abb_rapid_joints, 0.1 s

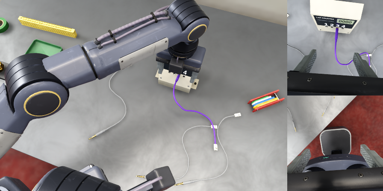R joints -50 21 -11 86 -12 86 41, 377 -19 319, 0 0 -100, 0 -100 0, 110. L joints -6 64 -7 29 -14 89 43, 675 213 157, 0 1 -100, 64 -77 -1, 81. Torso joints 536. Camera 437 -50 787, 18 37 -91, 86 -51 -4
T_ROB_R: MoveAbsJ [-49.8,20.9,-11.3,86.4,-11.6,85.9,40.9], vmax, fine, tool0;
T_ROB_R: g_MoveTo 110.0;
T_ROB_L: MoveAbsJ [-5.6,63.6,-7.4,28.5,-13.9,89.0,42.5], vmax, fine, tool0;
T_ROB_L: g_MoveTo 81.0;
Set_torso [536.4];

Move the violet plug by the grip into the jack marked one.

T_ROB_L: MoveAbsJ [-5.4,64.8,-7.4,26.6,-13.7,89.4,42.9], vmax, fine, tool0;
